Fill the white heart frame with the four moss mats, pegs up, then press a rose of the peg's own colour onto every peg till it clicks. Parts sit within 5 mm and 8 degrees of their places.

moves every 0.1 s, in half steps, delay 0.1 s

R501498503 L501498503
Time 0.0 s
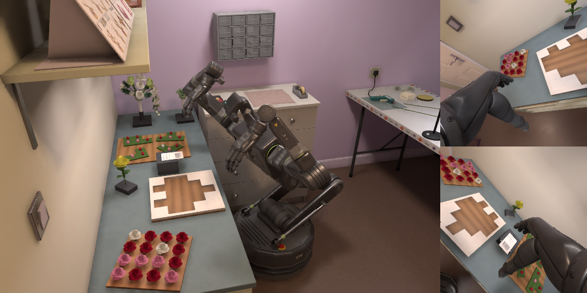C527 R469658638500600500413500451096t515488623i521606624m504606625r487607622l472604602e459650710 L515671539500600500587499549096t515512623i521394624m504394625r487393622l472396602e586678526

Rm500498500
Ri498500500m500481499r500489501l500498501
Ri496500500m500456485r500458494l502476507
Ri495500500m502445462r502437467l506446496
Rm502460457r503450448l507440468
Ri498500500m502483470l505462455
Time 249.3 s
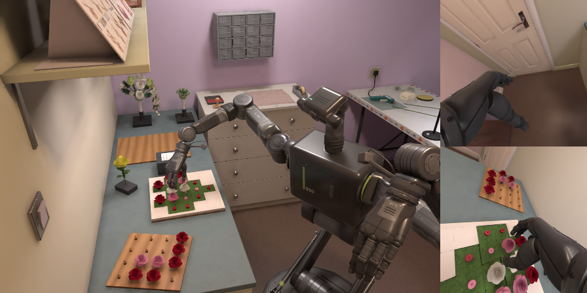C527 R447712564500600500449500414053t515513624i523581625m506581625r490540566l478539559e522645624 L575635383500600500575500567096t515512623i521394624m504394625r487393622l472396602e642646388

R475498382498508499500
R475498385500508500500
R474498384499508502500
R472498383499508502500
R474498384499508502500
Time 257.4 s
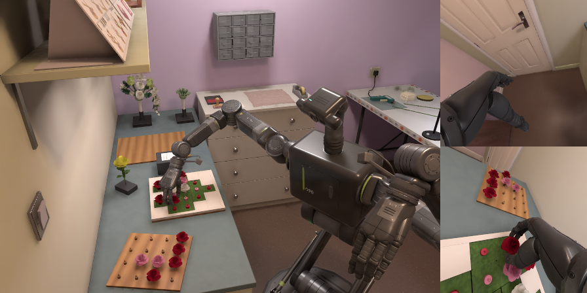C527 R443723551500600500453500412040t515519624i524574626m506575625r490542556l478542551e510650618 L574635383500600500575500567096t515512623i521394624m504394625r487393622l472396602e641647388

hold
hold
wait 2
R502496496
hold
hold
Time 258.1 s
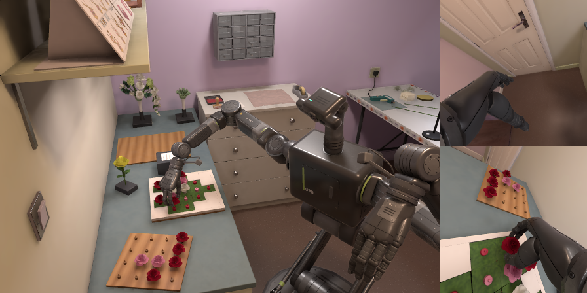C527 R443723550500600500453500412040t515519624i524574626m506575625r490542556l478542551e510650618 L574635382500600500575500567096t515512623i521394624m504394625r487393622l472396602e641647388

hold
R499502497
R498508495
R498514495
R500516496
R501518498
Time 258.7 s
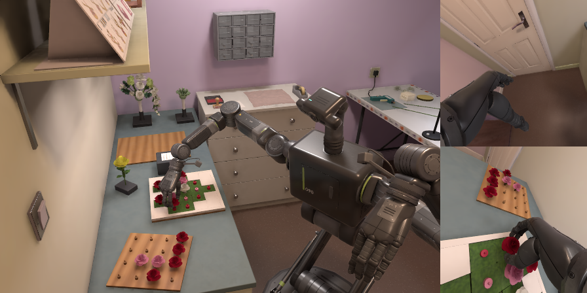C527 R443725549500600500453500412040t515519624i524574626m506575625r490542556l478542551e509651618 L574635382500600500575500567096t515512623i521394624m504394625r487393622l472396602e641647388

R503518499
R500514500
R500506500
hold
hold
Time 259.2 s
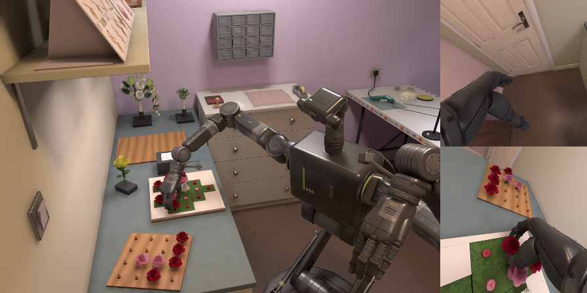C527 R443727549500600499453499412040t516518624i524573625m506574625r490542556l478542551e508652617 L575635382500600500575500567096t515512623i521394624m504394625r487393622l472396602e641647388

R500502500t500513498i499494499m500494499
R500498500t500505500i500498500m500498500
R500492500t500499500i500501500m500501500
R500486500t500499500i500502500m500501500
Ri500501500
hold
Rt500501500i500501500m500501500r500500503l500499503
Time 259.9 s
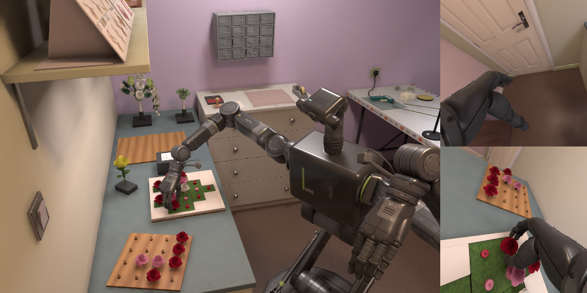C527 R443726549500600500453500412043t516516624i524575625m506575625r490542556l478542551e509652617 L574635382500600500575500567096t515512623i521394624m504394625r487393622l472396602e641647388

Rt499506500i500494500m500495500r500498510l501497509
hold
Rt499501500m500495500
Rt500505499i499497499m500498499
Rt501518496i498492498m500493497r500500498l500501498
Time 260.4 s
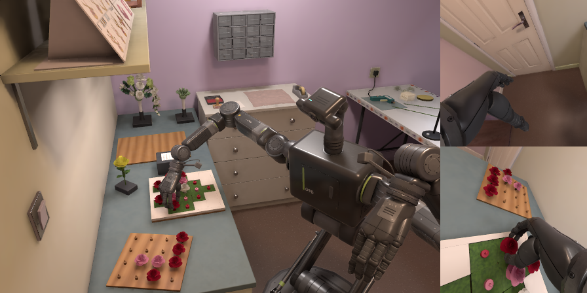C527 R443726549500600500453500412038t515518625i524571626m506571626r490540566l479539560e509652617 L574635382500600500575500567096t515512623i521394624m504394625r487393622l472396602e641647388

Rt502530492i498487497m499488496r500500497l501500497
Rt503532490i498485496m499486495r500500497l501501497
Rt503532490i498484496m500484495r500500497l501501497
R500504500m500483494r500500497
R500512500r500500497l500500498
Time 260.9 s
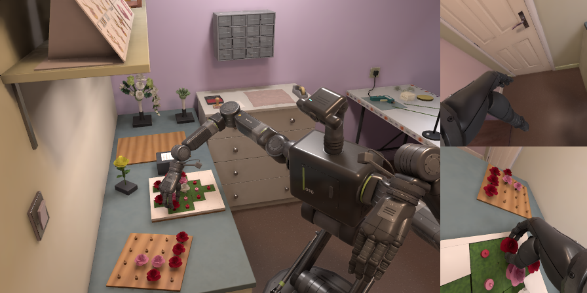C527 R443726549500600500453500412034t515521624i524570625m506571625r490540562l479540556e509652617 L574635383500600500575500567096t515512623i521394624m504394625r487393622l472396602e641647388

R500522500r500500497l500500498
R502530501
R502534501m500485495r500501497l500501498
hold
hold
